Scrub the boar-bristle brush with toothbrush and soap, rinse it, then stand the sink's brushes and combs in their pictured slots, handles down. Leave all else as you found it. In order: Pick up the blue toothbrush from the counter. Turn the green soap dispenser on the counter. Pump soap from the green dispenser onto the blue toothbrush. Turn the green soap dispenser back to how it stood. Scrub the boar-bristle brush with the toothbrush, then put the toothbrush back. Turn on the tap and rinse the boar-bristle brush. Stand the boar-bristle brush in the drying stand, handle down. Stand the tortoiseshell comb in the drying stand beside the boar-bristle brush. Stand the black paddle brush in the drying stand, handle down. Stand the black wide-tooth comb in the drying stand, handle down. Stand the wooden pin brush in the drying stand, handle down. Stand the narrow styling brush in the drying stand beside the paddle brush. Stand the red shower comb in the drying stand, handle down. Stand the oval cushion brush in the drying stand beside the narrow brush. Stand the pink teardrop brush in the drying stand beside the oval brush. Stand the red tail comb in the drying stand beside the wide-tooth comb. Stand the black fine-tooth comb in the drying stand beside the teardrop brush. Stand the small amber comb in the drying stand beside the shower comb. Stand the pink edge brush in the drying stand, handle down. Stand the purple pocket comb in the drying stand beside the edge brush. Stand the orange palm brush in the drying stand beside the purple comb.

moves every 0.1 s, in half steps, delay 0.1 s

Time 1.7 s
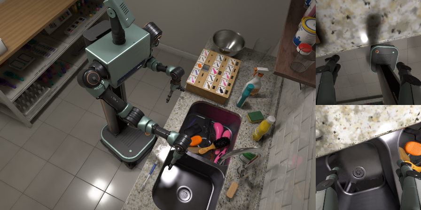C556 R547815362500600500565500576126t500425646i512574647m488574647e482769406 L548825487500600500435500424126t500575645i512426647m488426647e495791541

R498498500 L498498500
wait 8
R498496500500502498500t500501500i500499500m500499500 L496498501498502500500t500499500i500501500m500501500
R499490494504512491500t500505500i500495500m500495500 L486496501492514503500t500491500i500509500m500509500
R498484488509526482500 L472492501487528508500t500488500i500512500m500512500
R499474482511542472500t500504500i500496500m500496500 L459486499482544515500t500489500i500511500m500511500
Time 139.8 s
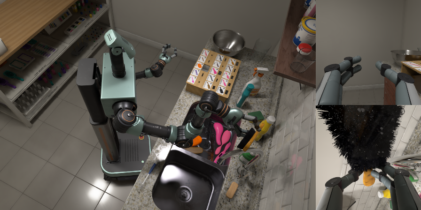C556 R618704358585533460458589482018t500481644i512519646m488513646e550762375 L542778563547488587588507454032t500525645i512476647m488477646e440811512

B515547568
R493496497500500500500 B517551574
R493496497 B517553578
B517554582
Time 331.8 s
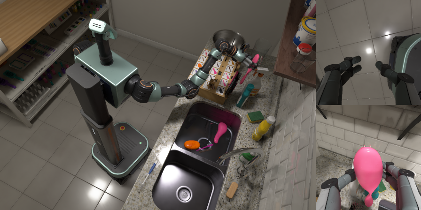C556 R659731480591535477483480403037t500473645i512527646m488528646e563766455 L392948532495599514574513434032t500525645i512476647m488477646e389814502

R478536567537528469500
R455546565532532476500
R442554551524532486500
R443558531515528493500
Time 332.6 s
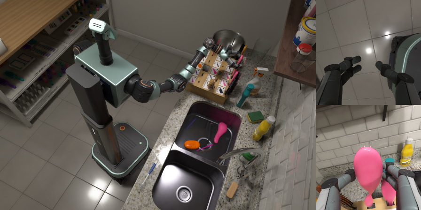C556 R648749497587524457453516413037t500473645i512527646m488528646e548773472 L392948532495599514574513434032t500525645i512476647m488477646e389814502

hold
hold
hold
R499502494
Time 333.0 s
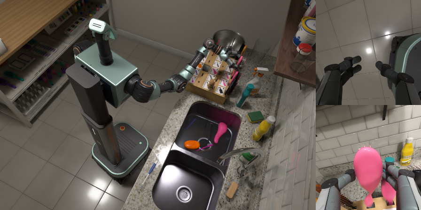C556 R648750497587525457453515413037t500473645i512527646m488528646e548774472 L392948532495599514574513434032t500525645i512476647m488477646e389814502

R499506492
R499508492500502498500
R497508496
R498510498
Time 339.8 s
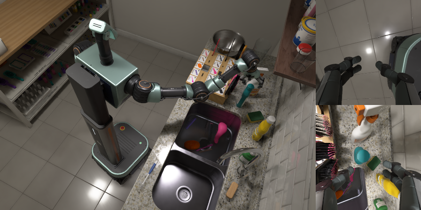C556 R658754457541591502582465455066t500458645i512541646m488541646e574747436 L392948532495599514574513434032t500525645i512476647m488477646e389814502

R484610424508498535500
R470616436507502529500
R459618444503504528500
R452618458498504523500
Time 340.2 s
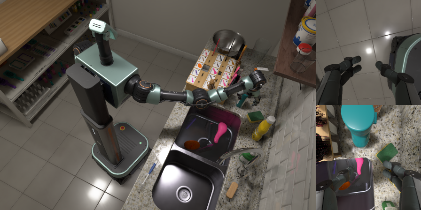C556 R654779441513599508589492455066t500458645i512541646m488541646e574749425 L392948532495599514574514434032t500525645i512476647m488477646e389814502

R450616469495502519500
R445624477493500518500
R447622485492498514500
R447626487494498509500
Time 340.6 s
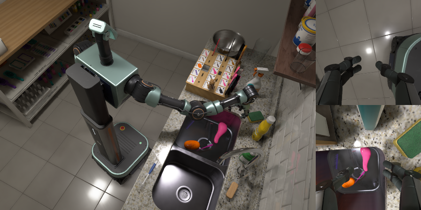C556 R644804435499600505589503455066t500458645i512541646m488541646e570761414 L392948532495599514574513434032t500525645i512476647m488477646e389814502

R453626486495500505500
R464628482496502499500
R480628479497504494500
R492614481498506490500
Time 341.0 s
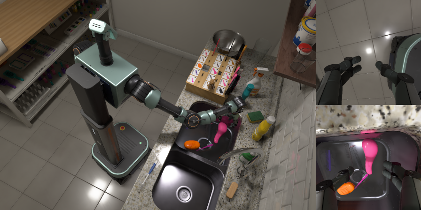C556 R636831432497600500589503454066t500458645i512541646m488541646e563773406 L392948532495599514574513434032t500525645i512476647m488477646e389814502

R502590487498504490500
R505552493499502492500
R502520498
hold
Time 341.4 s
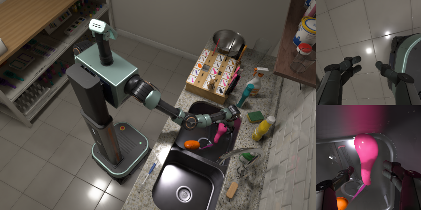C556 R637848429502600499588498452066t500458645i512541646m488541646e560779407 L392948532495599514574514434032t500525645i512476647m488477646e389814502

hold
hold
hold
R498496502
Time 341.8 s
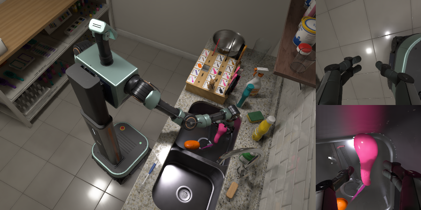C556 R636848429502600499588498452066t500458645i512541646m488541646e560779406 L392948532495599514574514434032t500525645i512476647m488477646e389814502

hold
hold
hold
R496516501500502498500
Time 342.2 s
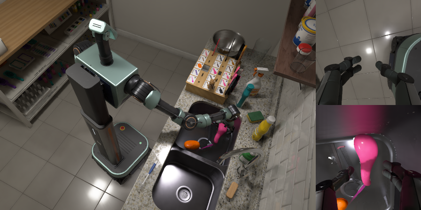C556 R637848430502600499588498452066t500458645i512541646m488541646e560779407 L392948532495599514574514434032t500525645i512476647m488477646e389814502

R496534501
R494548501
R496548501t500505500i500496500m500496500
R496540499i500495500m500495500
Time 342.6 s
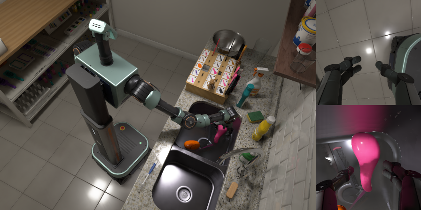C556 R636855430503600499587497451066t500458645i512541646m488541646e559781409 L392948532495599514574514434032t500525645i512476647m488477646e389814502

R498522498502502498500t500505500i500495500m500495500
R498508498t500505500i500495500m500495500
Ri500495500m500495500
R498498500t500504500i500495500m500495500
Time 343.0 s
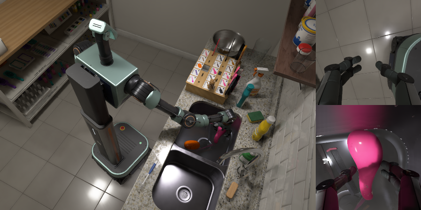C556 R636860430504600500587497450054t500464645i512536646m488535646e559782412 L392948532495599514574514434032t500525645i512476647m488477646e389814502

Rt500504500i500495500m500495500
Rt500499500i500501500m500495500
Ri500501500m500495500
Rm500495500
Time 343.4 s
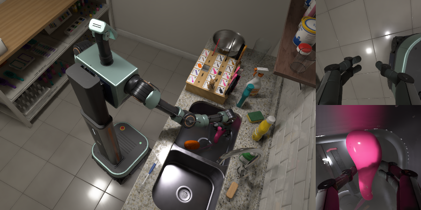C556 R636860430504600500587497450049t500466645i512534647m488529646e559782412 L392948532495599514574513434032t500525645i512476647m488477646e389814502

Rm500495500
Rm500495500
Rm500495500
Rm500495500
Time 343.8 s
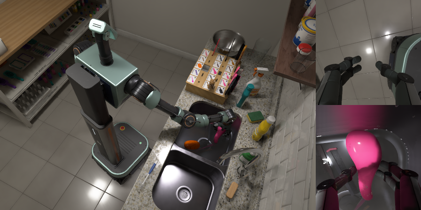C556 R636860430504600500587497450047t500465645i512534647m488524646e559782412 L392948532495599514574514434032t500525645i512476647m488477646e389814502

Rt500503500i500497500m500498500
Rt500512498i500491498m500492497
Rt500521495i500484497m500486495
Rt500523494i500483496m500483494
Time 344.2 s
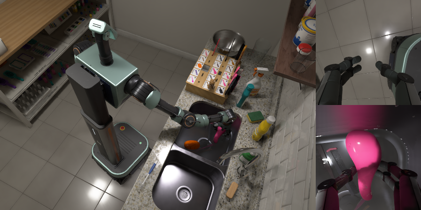C556 R636860430504600500587497450043t500466645i512532646m488522646e559782412 L392948532495599514574514434032t500525645i512476647m488477646e389814502

Ri500483496
Rt500522494
hold
Rm500483494
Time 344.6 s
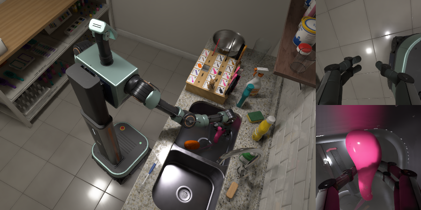C556 R636860430504600500587497450041t500468645i512532646m488522646e559782412 L392948532495599514574514434032t500525645i512476647m488477646e389814502

R498492500
R498478500
R498460500
R498442498
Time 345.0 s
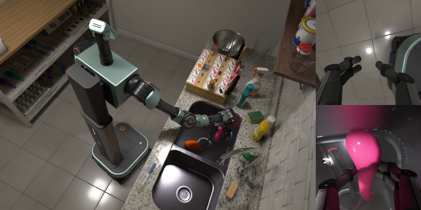C556 R636859430504600500587497450041t500468645i512532646m488522646e559782411 L392948532495599514574514434032t500525645i512476647m488477646e389814502

R497424494496504499500
R496394487487512498500
R494376481481520495500
R498364478480524491500
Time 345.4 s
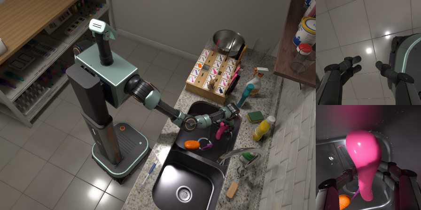C556 R636841428505600494584493446041t500468645i512532646m488522646e559779404 L392948532495599514574514434032t500525645i512476647m488477646e389814502

R501366482481526487500
R508364490484526481500
R514366499487526474500
R522370508490528469500
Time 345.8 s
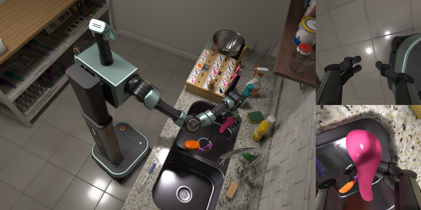C556 R637814425513597480571476434041t500468645i512532646m488522646e561770397 L392948532495599514574514434032t500525645i512476647m488477646e389814502

R530372517495528462500
R535376524500528457500
R533392524503524459500
R527412524504520465500
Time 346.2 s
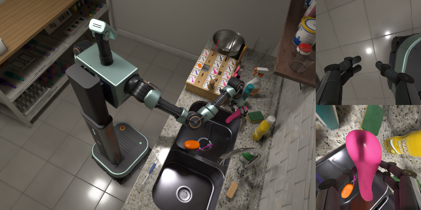C556 R645788428534590472548458423041t500468645i512532646m488522646e565766400 L392948532495599514574514434032t500525645i512476647m488477646e389814502

R517438517501514473500
R506468509501506486500
R500490502
R498498498500500498500
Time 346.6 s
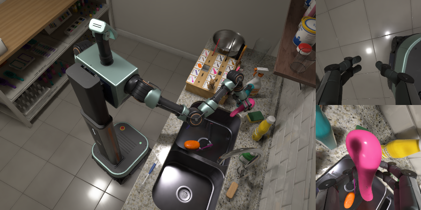C556 R648778431545584470534453419041t500468645i512531646m488522646e567766405 L392948532495599514574513434032t500525645i512476647m488477646e389814502

hold
R496496501
hold
hold
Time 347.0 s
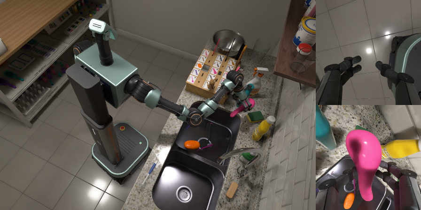C556 R648778431545584470534453419041t500468645i512531646m488522646e567766405 L392948532495599514574514434032t500525645i512476647m488477646e389814502

hold
hold
hold
hold
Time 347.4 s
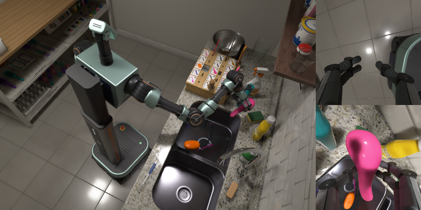C556 R648778431545584470534453419041t500468645i512531646m488522646e567766405 L392948532495599514574514434032t500525645i512476647m488477646e389814502

hold
hold
R506474509504506489500
R514446524508514478500
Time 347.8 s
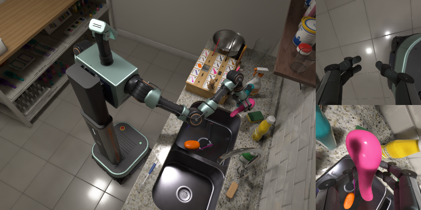C556 R649778431546584470534453419041t500468645i512531646m488522646e567766405 L392948532495599514574514434032t500525645i512476647m488477646e389814502

R518420543514520465500
R521404559518524456500
R519400572522520451500
R515400583521516449500
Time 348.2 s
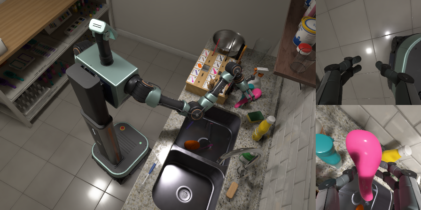C556 R654761441562573470509456411041t500468645i512532646m488522646e568766416 L392948532495599514574514434032t500525645i512476647m488477646e389814502

R508404586519514448500
R502404587521514449500
R490408589520514454500
R476414592519516458500
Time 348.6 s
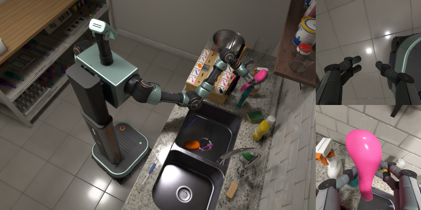C556 R657741458581552472486471405041t500468645i512532646m488522646e568768435 L392948532495599514574514434032t500525645i512476647m488477646e389814502

R450442593515520471500
R428472594513524481500
R418512596507526484500
R425542593504524479500
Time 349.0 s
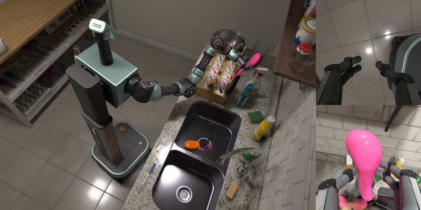C556 R646732478585539465468485406041t500468645i512532646m488522646e561768459 L392948532495599514574513434032t500525645i512476647m488477646e389814502

R437568591501522471500
R447578587500518465500
R453586586497510462500
R454588584497504460500
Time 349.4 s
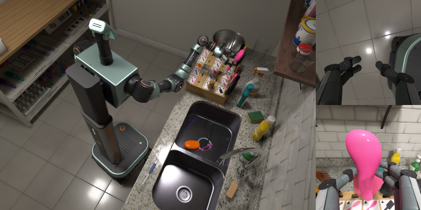C556 R634746497585522453453493412041t500468645i512532646m488522646e544777475 L392948532495599514574513434032t500525645i512476647m488477646e389814502

R458586573495500462500
R465576555496498468500
R479562530498498480500
R492542510
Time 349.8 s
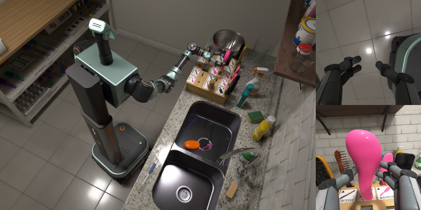C556 R627762512588499452452502412041t500468645i512532646m488522646e530785479 L392948532495599514574513434032t500525645i512476647m488477646e389814502

R500518498
hold
hold
R499496496
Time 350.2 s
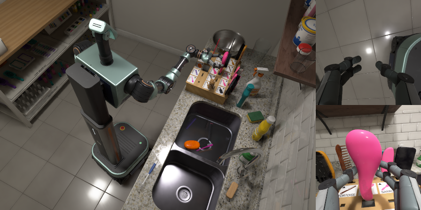C556 R627766512588498453453503412041t500468645i512532646m488522646e528786478 L392948532495599514574513434032t500525645i512476647m488477646e389814502

hold
R499500496500502502500
R499504496500504502500
R501504496500506502500
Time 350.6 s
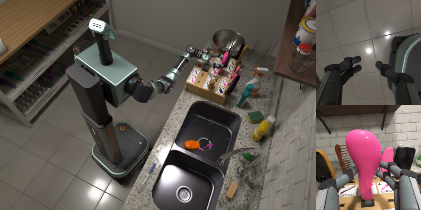C556 R627767512588499452452502412041t500468645i512532646m488522646e529786478 L392948532495599514574513434032t500525645i512476647m488477646e389814502

R501504494500508502500
R499506496
R497508496
R497510496
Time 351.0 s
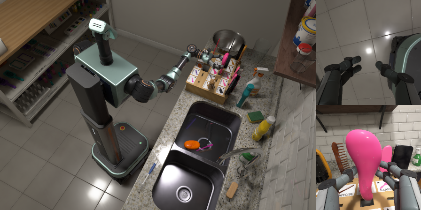C556 R627768512586500448448502414041t500468645i512532646m488522646e530784479 L392948532495599514574513434032t500525645i512476647m488477646e389814502

R500510498
R500508498
R500504498
hold
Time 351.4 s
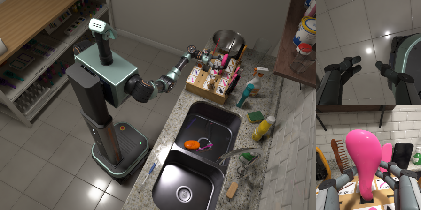C556 R627771512586500448448502414041t500468645i512532646m488522646e530785479 L392948532495599514574513434032t500525645i512476647m488477646e389814502

hold
hold
hold
hold
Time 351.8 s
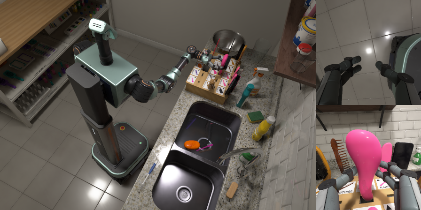C556 R627771512586500448448502414041t500468645i512532646m488522646e530785479 L392948532495599514574513434032t500525645i512476647m488477646e389814502

R499498496
hold
hold
hold
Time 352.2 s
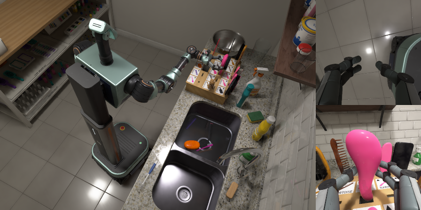C556 R627771511586500448448502414041t500468645i512532646m488522646e530785479 L392948532495599514574513434032t500525645i512476647m488477646e389814502

R498508498
R498518498
R498530498
R498532498
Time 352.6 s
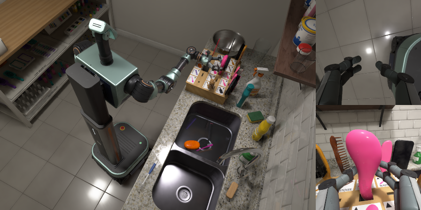C556 R627774511586500448448502414041t500468645i512532646m488522646e529785479 L392948532495599514574513434032t500525645i512476647m488477646e389814502

R498532498
R500526498
R500520498
R499514496t500517496i500487497m500487496
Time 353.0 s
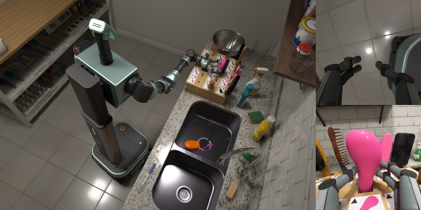C556 R627780512586499448448502414041t500468645i512532646m488522646e529786478 L392948532495599514574513434032t500525645i512476647m488477646e389814502

Rt500506499i500496499m500495499
Rt500499500i500501500m500501500
R498498498t500498500i500502500m500502500
Rt500497500i500503500m500503500
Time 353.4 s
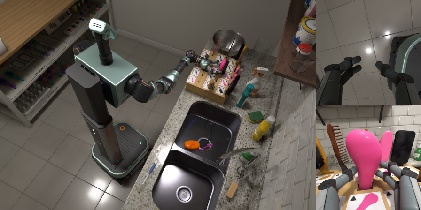C556 R627782511586500448448502414045t500466645i512533646m488523647e529786478 L392948532495599514574513434032t500525645i512476647m488477646e389814502

Rt500496500i500504500m500504500
Rt500494500i500506500m500514500
Rt500497500i500503500
hold
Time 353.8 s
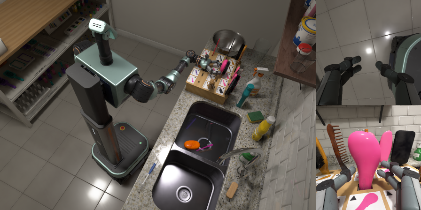C556 R627782512586500448448502414056t500461645i512538646m488532647e529786478 L392948532495599514574513434032t500525645i512476647m488477646e389814502

hold
hold
hold
hold
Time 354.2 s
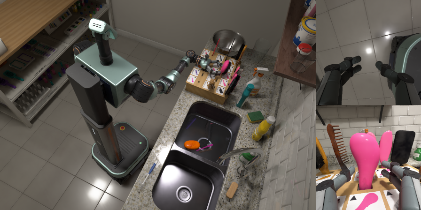C556 R627782512586500448448502414060t500460645i512538646m488538646e529786478 L392948532495599514574513434032t500525645i512476647m488477646e389814502

hold
hold
hold
hold
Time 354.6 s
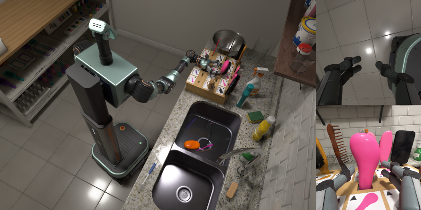C556 R627782512586500448448502414060t500460645i512538646m488538646e529786478 L392948532495599514574513434032t500525645i512476647m488477646e389814502

hold
R491498504
R479498510
R467496518
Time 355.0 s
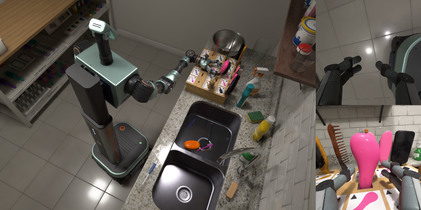C556 R626782512586500448448502414060t500460645i512538646m488538646e529786478 L392948532495599514574513434032t500525645i512476647m488477646e389814502

R457494522
R452492527
R452488525
R452480525
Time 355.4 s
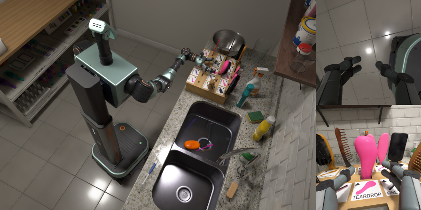C556 R617781518586500448448502414060t500460645i512538646m488538646e524786481 L392948532495599514574513434032t500525645i512476647m488477646e389814502

R459476522
R474480513
hold
hold
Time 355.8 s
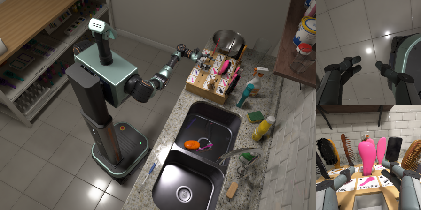C556 R610777522586500448448502414060t500460645i512538646m488538646e519785484 L392948532495599514574513434032t500525645i512476647m488477646e389814502

hold
hold
hold
Rt500495502i500505502m500505502
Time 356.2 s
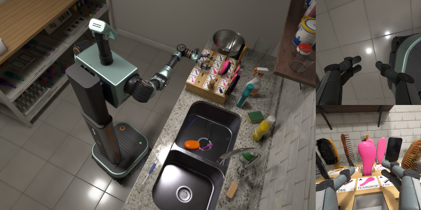C556 R610777522586500448448502414060t500460645i512538646m488538646e519785484 L392948532495599514574513434032t500525645i512476647m488477646e389814502

Rt500487503i500517503m500517503
Rt500472502i500526502m500524502
Rt500473499i500525499m500529498
Rt500479497i500520497m500521497
